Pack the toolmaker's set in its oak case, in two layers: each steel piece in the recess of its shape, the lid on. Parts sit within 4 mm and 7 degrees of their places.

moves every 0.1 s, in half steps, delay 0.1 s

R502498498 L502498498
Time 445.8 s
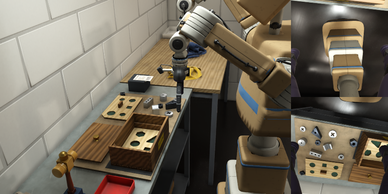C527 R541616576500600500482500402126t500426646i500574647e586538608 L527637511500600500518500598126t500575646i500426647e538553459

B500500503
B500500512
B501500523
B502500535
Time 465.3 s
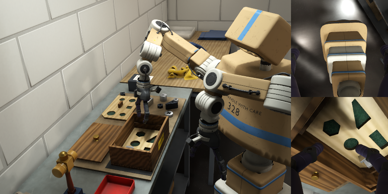C527 R488671540491599490542495409051t500466646i500534646e512589596 L543668449500600500444500583126t500575646i500426647e585588416

R558492582505466484500e555494550
R553520573503470486500e547500541
R548544563503474490500e534504530
R531552538504484494500e509510515
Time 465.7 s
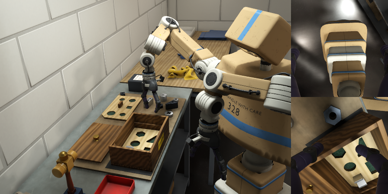C527 R500672558505599491564490424051t500466646i500534646e525590610 L543668449500600500444500583126t500575646i500426647e585588416

R515544517e490516503
R504526504
R504508500500500500500
hold
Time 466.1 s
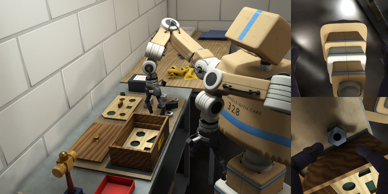C527 R502680561507599492567490427051t500466646i500534646e524592611 L543668449500600500444500583126t500575646i500426647e585588416

hold
R502512502
R502528502
R504544500
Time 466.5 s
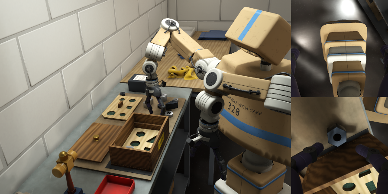C527 R503682561507599492567489427051t500466646i500534646e523595611 L543668449500600500444500583126t500575646i500426647e585588416

R504550500
R504546500
R502532500t500506500i500494500
R502514500t500512500i500488500
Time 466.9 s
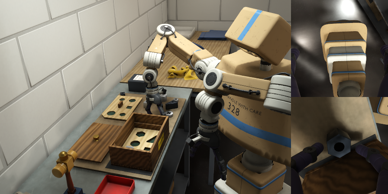C527 R503692561507599492567489427051t500466646i500534646e519601611 L543668449500600500444500583126t500575646i500426647e585588416

Rt500512500
R504498500t500506500i500495500
Rt500507497i500491497
Rt500520492i500470488
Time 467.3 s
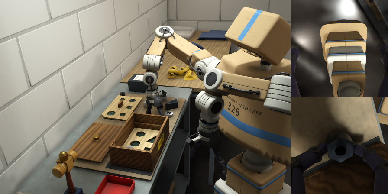C527 R502693561507599492567490427037t500475647i500528647e519601611 L543668449500600500444500583126t500575646i500426647e585588416

Rt500532484i500454475
Rt500535482i500451471
Ri500451471
R502492502
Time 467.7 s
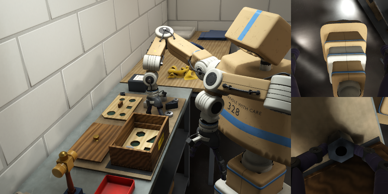C527 R503694561507599492567490427033t500477645i500526646e519601611 L543668449500600500444500583126t500575646i500426647e585588416

R502476502
R502452500
R504422498
R502400498500498500500
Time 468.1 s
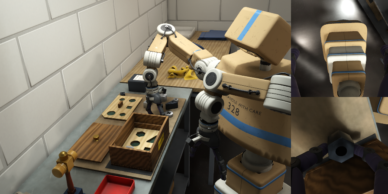C527 R502685561507599492567490427033t500477645i500526646e522596611 L543668449500600500444500583126t500575646i500426647e585588416

R498398494500488500500
R491414487500476500500
R487438483502466502500
R485458481502462502500
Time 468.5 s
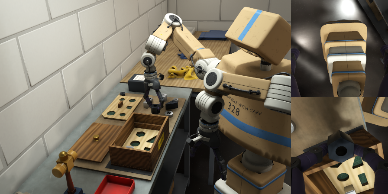C527 R500668559507600494578491438033t500477645i500526646e527584607 L543668449500600500444500583126t500575646i500426647e585588416

R485474481500462502500
R485480479500460502500
R485486481500462502500
R485488481500462502500
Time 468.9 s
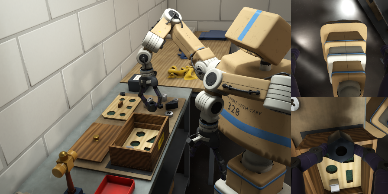C527 R497664555508600497592492462033t500477645i500526646e525578600 L543668449500600500444500583126t500575646i500426647e585588416

R485492481500462502500
R487492481500462502500
R487494479500460500500
R485494479500460500500
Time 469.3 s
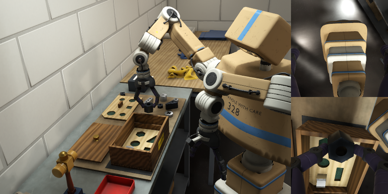C527 R493664551508600499599492489033t500477645i500526646e522575593 L543668449500600500444500583126t500575646i500426647e585588416

R485498481500462500500
R485498481502462500500e474504472
R485500481500462500500e470510474
R485502481500462500500e470514476
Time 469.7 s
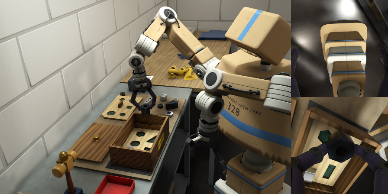C527 R490664548508600502599491513033t500477645i500526646e519575588 L543668449500600500444500583126t500575646i500426647e585588416

R485506481500462500500e476508472
R487508481500462500500e474512470
R485514479500462500500e472514470
R487524481500462500500e472516468
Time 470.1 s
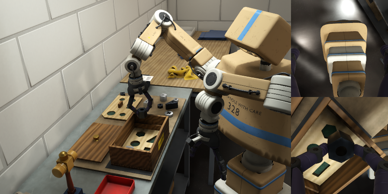C527 R485667543508600504590491544033t500477645i500526646e512578582 L543668449500600500444500583126t500575646i500426647e585588416

R489546483500466500500e466526470
R491564487500474500500e458542477
R495564492500484500500e463544484
R500548498
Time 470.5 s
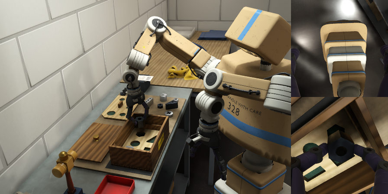C527 R483680540508599507579489560033t500477645i500526646e505585577 L543668449500600500444500583126t500575646i500426647e585588416

R504522500
hold
R504496500
hold
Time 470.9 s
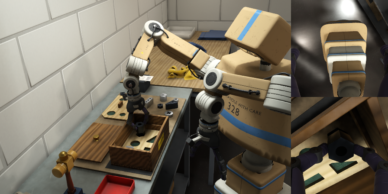C527 R483683540508599506579490561033t500477645i500526646e504587577 L543668449500600500444500583126t500575646i500426647e585588416

Rt500533483i500450470
R504504498
R504516496500498500500
R504520498
